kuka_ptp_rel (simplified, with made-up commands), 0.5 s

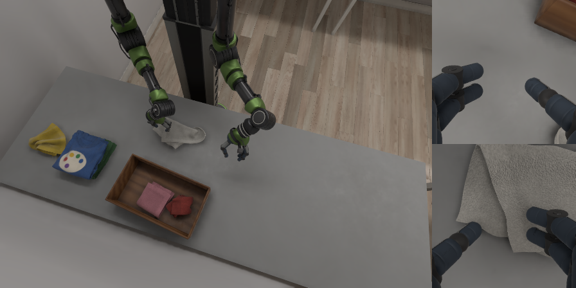R joints -43 -2 82 -31 -105 -52, 343 -49 837, 0 0 -100, -6 100 0, 44, tips 0 -31 146, 12 30 147, -12 30 147. L joints 42 -9 107 50 -100 58, 428 366 968, 42 0 -91, 17 -98 7, 42, tips 0 30 146, 12 -29 146, -12 -29 147. Torso joints 793. Base. Camera 698 362 1835, -33 -9 -94, -29 96 1

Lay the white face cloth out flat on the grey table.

R: PTP_REL {A1 3.20, A2 -0.01, A3 -1.62, A4 -0.54, A5 2.27, A6 -0.95}
R: GRIP(41.3)
R: SET_thumb({thumb_x 0.0, thumb_y 1.3, thumb_z -0.2})
R: SET_index({index_x 0.0, index_y -3.1, index_z 0.2})
R: SET_middle({middle_x 0.0, middle_y -1.1, middle_z -0.2})
L: GRIP(42.1)
